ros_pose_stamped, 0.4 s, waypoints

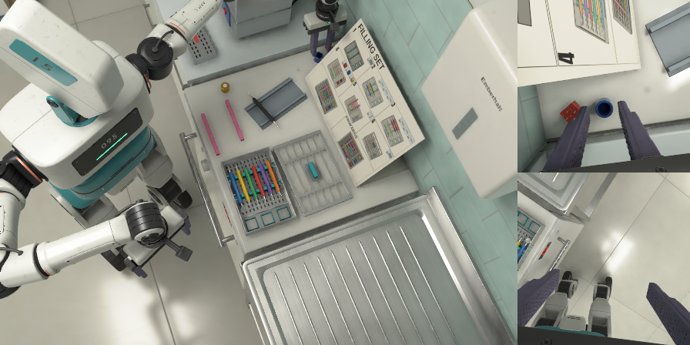R 430 -92 345, 0 0 -100, 0 -100 0, 128. L 240 755 63, 10 -6 -99, -45 -89 1, 42. Base. Camera 746 -164 1576, -22 28 -93, 73 68 3
right_pose: {position: {x: 0.4304, y: -0.0919, z: 0.3449}, orientation: {x: -1.000, y: 0.000, z: 0.000, w: 0.000}}
right_gripper: {position: 0.1280}
left_pose: {position: {x: 0.2398, y: 0.7551, z: 0.0629}, orientation: {x: 0.971, y: -0.230, z: 0.057, w: 0.016}}
left_gripper: {position: 0.0419}
base: {forward: 0.0000, left: 0.0000, turn_left: 0.000}

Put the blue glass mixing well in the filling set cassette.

right_pose: {position: {x: 0.4306, y: -0.0921, z: 0.3448}, orientation: {x: -1.000, y: 0.000, z: 0.000, w: 0.000}}
left_pose: {position: {x: 0.2376, y: 0.7565, z: 0.0568}, orientation: {x: 0.972, y: -0.226, z: 0.057, w: 0.016}}
